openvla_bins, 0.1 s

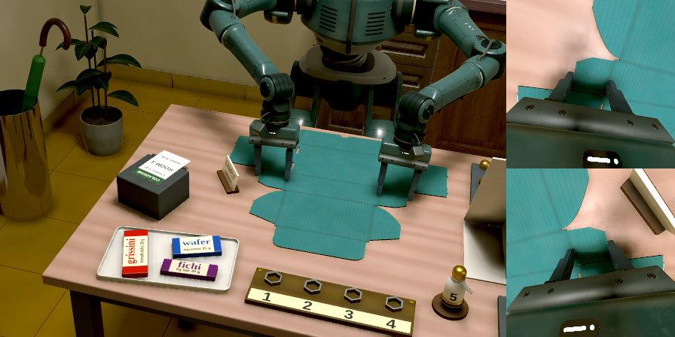R 46 9 1702, -3 93 37, -97 -12 20, 61. L 329 54 1656, -14 91 40, -97 -21 13, 61. Base. Camera 977, 4 -83 -56

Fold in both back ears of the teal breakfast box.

128 128 128 128 128 128 139 128 128 128 128 128 128 139 128 128 128
